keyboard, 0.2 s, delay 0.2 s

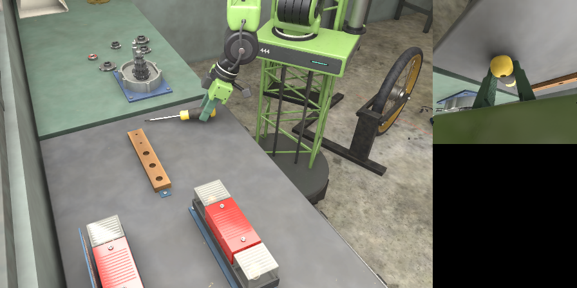R -42 629 882, -43 90 -5, 10 0 -99, 31. Base. Camera 1566, 0 64 77, 100 0 0

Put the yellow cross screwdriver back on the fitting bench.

> z10
